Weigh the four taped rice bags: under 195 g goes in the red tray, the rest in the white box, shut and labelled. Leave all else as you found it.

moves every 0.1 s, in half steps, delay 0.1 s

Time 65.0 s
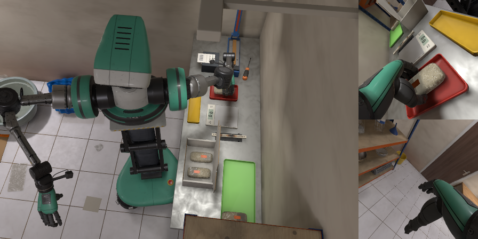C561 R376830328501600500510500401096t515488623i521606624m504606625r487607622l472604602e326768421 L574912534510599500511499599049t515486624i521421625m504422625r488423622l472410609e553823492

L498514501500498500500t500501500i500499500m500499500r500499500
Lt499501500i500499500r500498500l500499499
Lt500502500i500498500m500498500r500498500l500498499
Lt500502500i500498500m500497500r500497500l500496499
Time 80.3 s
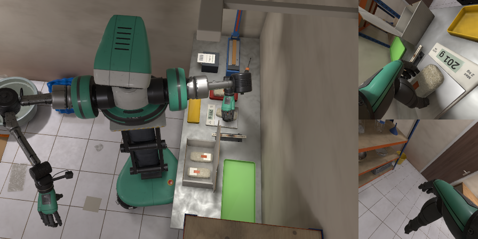C561 R376830327501600500510500401096t515488623i521606624m504606625r487607622l472604602e326768421 L574910489523597491530502595064t515493625i521415625m504415625r488414621l473413609e575797465

Lt500496500i500505500m500505500r500505500l500505500
Lt500496500i500505500m500505500r500505500l500505500
Lt500496500i500505500m500505500r500505500l500505500
Lt500501500i500505500m500505500r500505500l500505500
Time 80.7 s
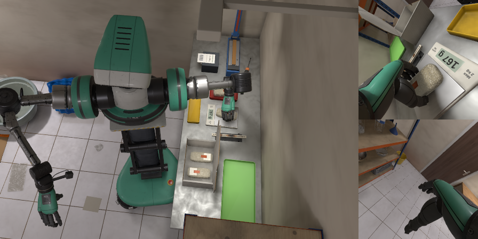C561 R376830327500600500510500401096t515488623i521606624m504606625r487607622l472604602e326768421 L574910489523597491530502595055t515490625i521420625m504420625r488420621l473419609e575798466

Li499500500m500505500r500505500l500505500
Lt500496500i500501500m500499500r500504500l500503500
Lt500488500i500504500m500499500
Lt501483499i500507499m500502499
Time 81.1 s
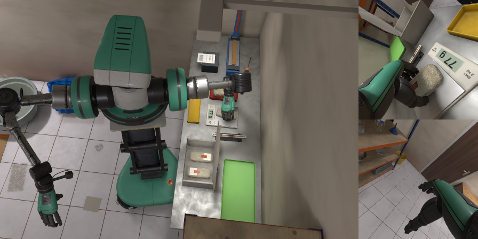C561 R376830327500600500510500401096t515488623i521606624m504606625r487607622l472604602e326768421 L574910489523597491530502595053t515489625i521422625m504421625r487424621l473424609e575798466

L500498500r500502500
L499480498t500485498i500509499m500505499r500503500l500502500
L499456498i500510499m500505499
L485440496501498504500r500504499
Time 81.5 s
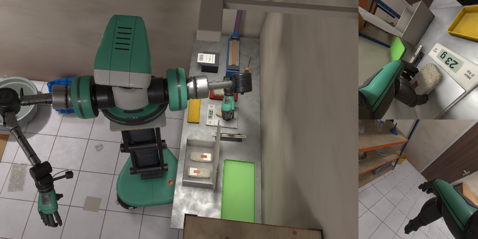C561 R376830327500600500510500401096t515488623i521606624m504606625r487607622l472604602e326768421 L574905489523597491530502595050t516488625i521423625m504423625r487424622l472425609e575795464

L461438492502496509500
L430440483504494515500i500508499
Re500502500 L405442474506494521500e504458462
L391446459504496525500
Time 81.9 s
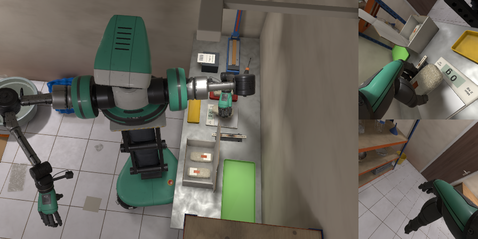C561 R376830327500600500510500401096t515488623i521606624m504606625r487607622l472604602e326768421 L561895486514599495527502596050t516488624i521423625m504423625r487425621l472426609e577788455

L389454446501498524500
L392462431498500524500
L399470416494502525500
L417476400488504524500
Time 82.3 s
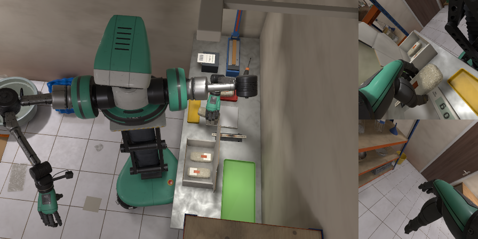C561 R376830327500600500510500401096t515488623i521606624m504606625r487607622l472604602e326768421 L540887472499600494525506597050t516488624i521423625m504423625r487425621l472426609e576780448

L434482387484506522500
L451486376482504519500
L459490373478504517500
L465498371476500515500
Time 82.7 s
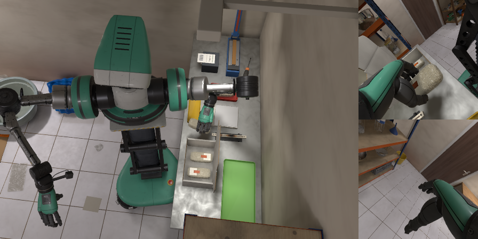C561 R376830327500600500510500401096t515488623i521606624m504606625r487607622l472604602e326768421 L528884445484597480526523594050t516488624i521423625m504423625r487425621l472426609e575775444

L469506370475496514500t498485498m500503500
L478510369479488509500
L488514368484482502500
L494512369490478493500
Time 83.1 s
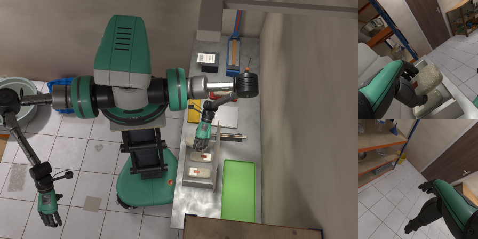C561 R376830327500600500510500401096t515488623i521606624m504606625r487607622l472604602e325768421 L524887422482593468519535592050t514488624i521423625m504423625r487425621l472426609e576777447

L497510370496480485500
L499504386501484479500
L502502406508490474500t501485498
L505502434514496472500
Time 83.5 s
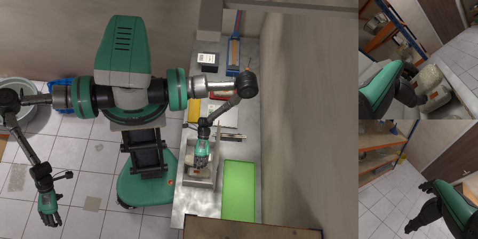C561 R376830327500600500510500401096t515488623i521606624m504606625r487607622l472604602e325768421 L525889399497594467513533594050t514488624i521423625m504423625r487425621l472426609e576782451

L509506456518500471500
L512510489524496472500
L509512518528492474500
L505520534526490478500
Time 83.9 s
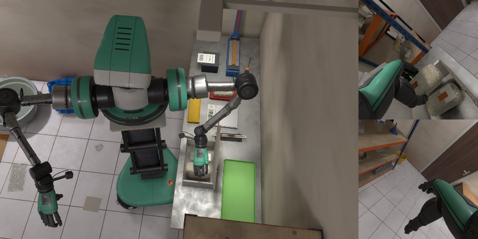C561 R376830327500600500510500401096t515488623i521606624m504606625r487607622l472604602e325768421 L527891395516597483515515598050t515488624i521423625m504423625r487425621l472426609e577784451

L503528530521492484500
L500546517513494490500
L500564507
L500570503
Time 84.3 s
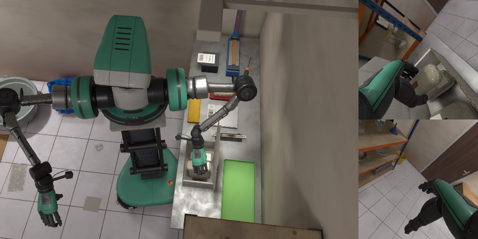C561 R376830327501600500510500401096t515488623i521606624m504606625r487607622l472604602e325768421 L528902400524597494511503599050t515488624i521423625m504423625r487425621l472426609e576796455

L500564500502500499500t500487499i499507499r501502500
L499542498t500494500i500503500m500501500r500501500
L497518500t500501500i501500500m500499500r499500500
Li500499500r500499500l500499500
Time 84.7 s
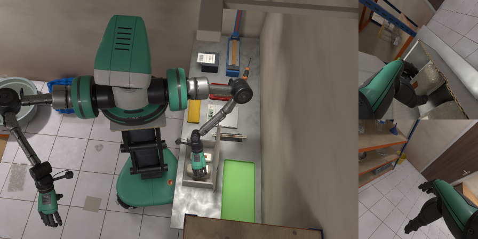C561 R376830327501600500510500401096t515488623i521606624m504606625r487607622l472604602e325768421 L528909400525597495511503599053t516490624i521422626m504422626r487424621l472426609e574806459

Lt500501500i500498500m500498500r500498500l500498500
Lt500501500i500498500m500498500r500497500l500497500
Lt500503500i500496500m500496500r500496500l500495500
Lt500504500i500494500m500494500r500491500l500489500
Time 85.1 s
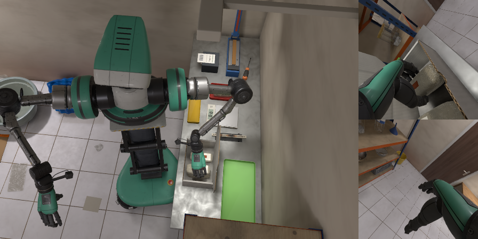C561 R376830327501600500510500401096t515488623i521606624m504606625r487607622l472604602e325768421 L528909400525597495511503599059t515492624i521418626m504418626r487420621l472421609e574805459

Lt500502500l501492500
Lt499500500
Ll500498500
Lt500499500l499498500
Lt500499500
hold
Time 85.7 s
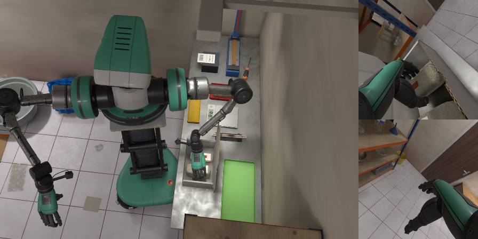C561 R376830327500600500510500401096t515488623i521606624m504606625r487607622l472604602e325768421 L528909400525597495511503599063t515493624i521414626m504415625r487414621l472412609e574805459

hold
R495502506504496505500t500504501i500497501m500496500r500496500l500497502 L502470499498500501500t500499500
R489506516506492511500t500509501i500491501m500491500r500491500l500493504 L502442499
R481508524509490516500t500511501i500489501m500488500r500488500l500491504 L500424500498502501500
R476512531513486518500t500513500i500488500m500488500r500488500l501491504 L500430497498502501500
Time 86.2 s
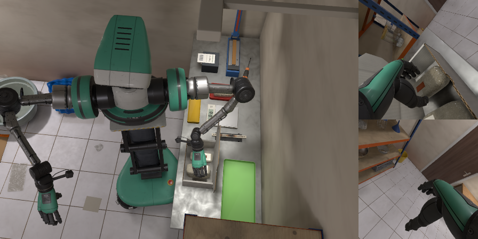C561 R373831331493600504515505401082t515498624i521595626m504596625r488596622l472596607e325769422 L528898399524597493512504599062t515492624i521414626m504415625r487414621l472412609e576796455

R472512536516482521500t500512500i500489500m500488500r500488500l501492503 L500446477494506505500
R469514541519480521500t500505500i500498500m500498500r500494500l500495502 L501464452488510507500
R470516543520478520500t501519499i500490500m500494500r500496500l500496501 L498468421483514510500
R470518543522476519500t500502500i500501500m500499500 L495460401478516511500
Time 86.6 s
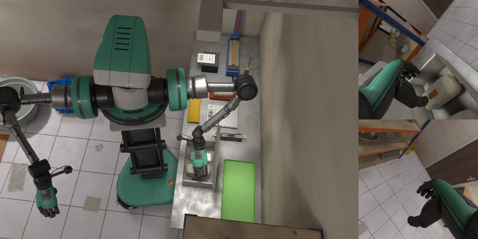C561 R367834338479597513526518405063t515510624i521587626m504589625r488587622l472589609e324770425 L528891391519597485517512598062t515492624i521414626m504415625r487414621l472412609e577787451

R471520542520472517500t500513499i500493500m500495500 L485446391474516512500
R475522539520472513500t499493500i500501500m500499500 L475434391471516512500
R481526537519470508500 L469426393467514510500
R484532535518468504500 L469420396466512508500
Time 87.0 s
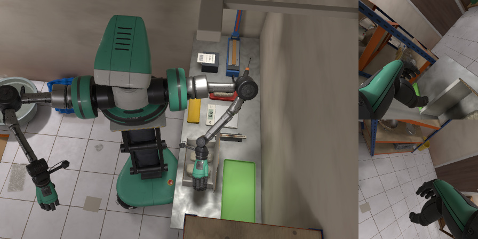C561 R362838346467592520541533415058t515512624i521584626m504585625r488586622l473588609e323771427 L524879368509593466526531591062t515492624i521414626m504415625r487414621l472412609e577789452

R491538532516466501500 L469416400464510505500
R496544528514466499500 L469412403461510505500
R499548526513466498500 L470410407461512505500
R503550523510466497500 L471406409461514505500e487574500
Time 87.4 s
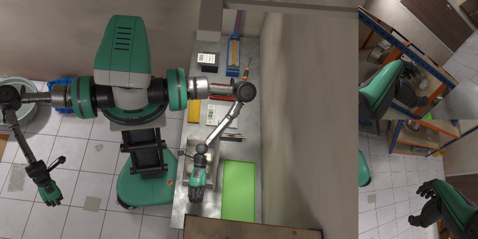C561 R361847352462590521560541431061t514509624i521585626m504585625r488586622l473588609e323773428 L518861347503582443531554578062t515492624i521414626m504415625r487414621l472412609e576800453

R504550519508464497500 L474404412460518500500e484576495
R507552520508462497500 L474402417460522497500
R510550517509462498500 L477408427461528492500
R513548518507464500500 L481416442462532486500
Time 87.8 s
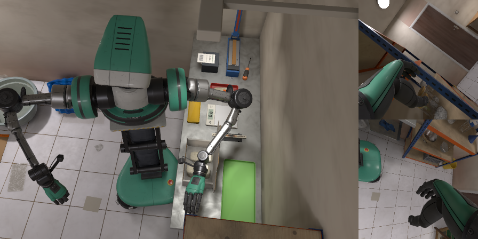C561 R362858356458590515577543454061t514509624i521585626m504585625r488586622l473588609e322779427 L512839328493562422545572553062t515492624i521414626m504415625r487414621l472412609e573813449

R515544516506464501500 L489434463466536475500
R515542516504464502500 L495448484473538465500
R518538514502462503500 L503460500477538457500
R518534514501462504500 L508466511481538452500e503496500
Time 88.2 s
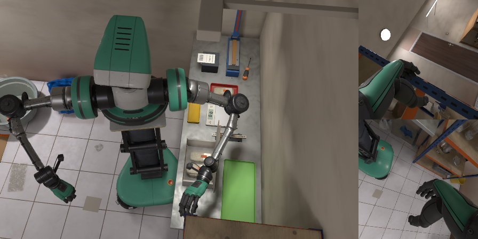C561 R365865358455589507585545472061t514509624i521585626m504585625r488586622l473588609e321789426 L511830325486551415569567528062t515492624i521414626m504415625r487414621l472412609e570819448

R521530511501462504500 L513474520483536448500e508480501
R523528510501464504500 L517476525485536446500e514464499
R524526509502464506500 L517482530487536447500e514458499
R523524507500466507500 L519484531490536447500
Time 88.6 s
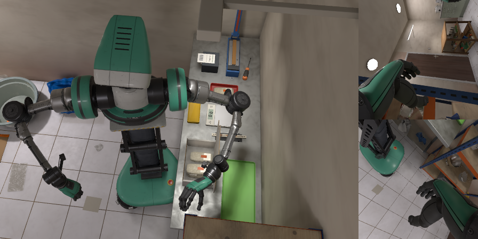C561 R369871360451587496587548495061t514509624i521585626m504585625r488586622l473588609e322801426 L514825329482547414592538502062t515492624i521414626m504415625r487414621l472412609e572813448

R525520506500470507500 L521484531491534449500
R522516503500476507500 L521486531493532450500
R517512502501482504500 L518488527494526459500
R511508502502486503500 L513492520495520471500
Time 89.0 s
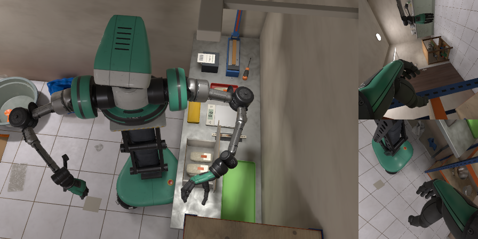C561 R373875361449585487585552511061t514509624i521585626m504585625r488586622l473588609e325810424 L518822336480549415598505480062t515492624i521414626m504415625r487414621l472412609e575805448

R506504501 L506494511499510486500
R503502500500498500500 L502498503
L500500500500500500500
hold
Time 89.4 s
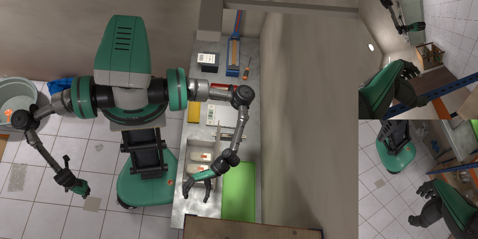C561 R374875361449585485584553513061t514509624i521585626m504585625r488586622l473588609e325811424 L519822337479550416597499475062t515492624i521414626m504415625r487414621l472412609e575804448

L498498501500500500500
B500500502
L500500500 B500499507
B500497515
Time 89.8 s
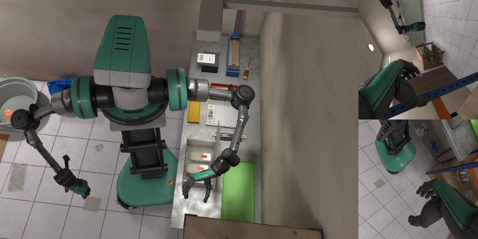C561 R374875360449585485584553514061t514509624i521585626m504585625r488586622l473588609e325811423 L519822337480550416597499476062t515492624i521414626m504415625r487414621l472412609e575804449

B500495523
B501493531
B501492539
B501490547
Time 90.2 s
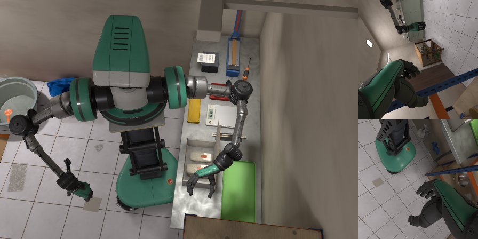C561 R380875353451585480582553522061t514509624i521585626m504585625r488586622l473588609e325811413 L527822344488550414599499485062t515492624i521414626m504415625r487414621l472412609e572804459

B501489554
B502487561
B502486567
B502485573
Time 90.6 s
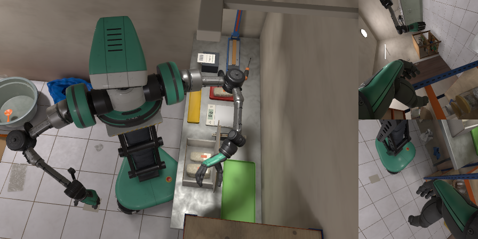C561 R391875343454585473578553534061t514509624i521585626m504585625r488586622l473588609e328811392 L537822356500550413600499500062t515492624i521414626m504415625r487414621l472412609e564804478

B502485577
B502484581
B502483585
B502482588
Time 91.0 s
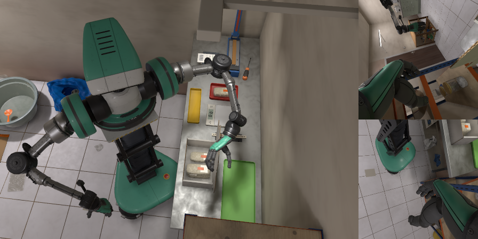C561 R409875331461585464569553550061t514509624i521585626m504585625r488586622l473588609e337811365 L549822376520550416598499522062t515492624i521414626m504415625r487414621l472412609e548804501

B503481590
B503481591
B503481591
B502482591
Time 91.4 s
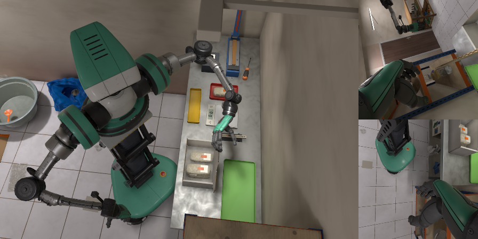C561 R435875322473585455552552567061t514509624i521585626m504585625r488586622l473588609e354811338 L557822404542550424588499548062t515492624i521414626m504415625r487414621l472412609e525804522

B502482590
B503482588
B503482585
B502483582
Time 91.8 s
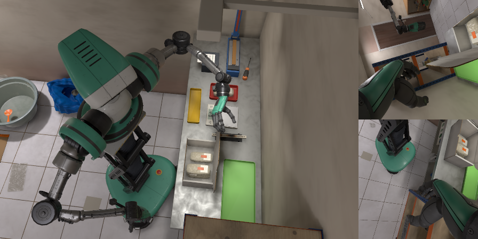C561 R459875321485585449534553578061t514509624i521585626m504585625r488586622l473588609e377811316 L557822430559550437573499568062t515492624i521414626m504415625r487414621l472412609e498804536

B502484578
B502485573
B502486567
B501488562
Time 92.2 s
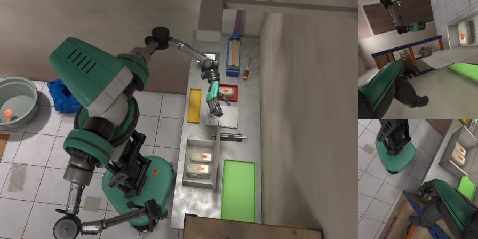C561 R476875323494585448520552583061t514509624i521585626m504585625r488586622l473588609e399811303 L553822448570550448560499580062t515492624i521414626m504415625r487414621l472412609e472804543

B501489555
B501490548
B501491540
B501493533
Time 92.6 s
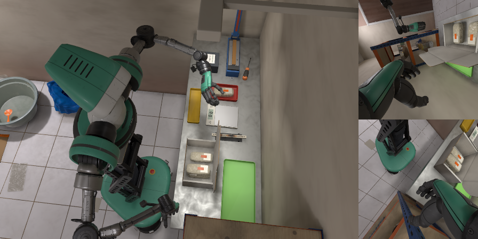C561 R489875328501585447508553585061t514509624i521585626m504585625r488586622l473588609e416811297 L548822462576550459548499587062t515492624i521414626m504415625r487414621l472412609e455804545

B500495525
B500497516
B500499507
hold
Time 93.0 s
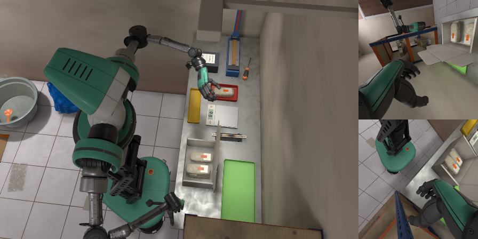C561 R494875330504585447504552585061t514509624i521585626m504585625r488586622l473588609e422811295 L546822467578550463544499590062t515492624i521414626m504415625r487414621l472412609e448804545

hold
hold
hold
R507496502499490498500 L494512502512504496500
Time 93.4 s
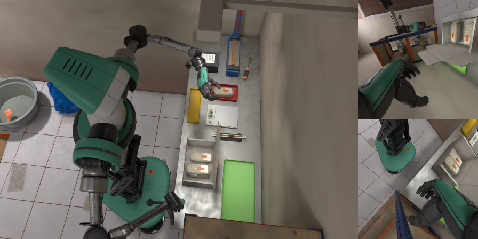C561 R494875330504585447504553585061t514509624i521585626m504585625r488586622l473588609e422811295 L546822467578550463544498590062t515492624i521414626m504415625r487414621l472412609e448804545

R518490507498478497500 L489528508525510493500
R531484514496466495500 L482548513540516490500
R542480519496458495500 L482558516549518488500
R553476527496452495500 L479566516555520486500
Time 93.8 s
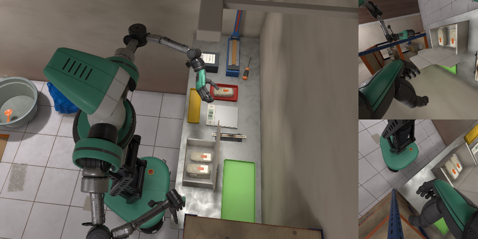C561 R499873332517584448488554583061t514509624i521585626m504585625r488586622l473588609e426816297 L543830469578553468551475582062t515492624i521414626m504415625r487414621l472412609e449801545

R562472536497448492500 L479568516556522485500
R571468544500450490500 L483572510556524488500
R577466552506452491500 L490574503554524492500
R580468560508458491500 L499576486550518497500
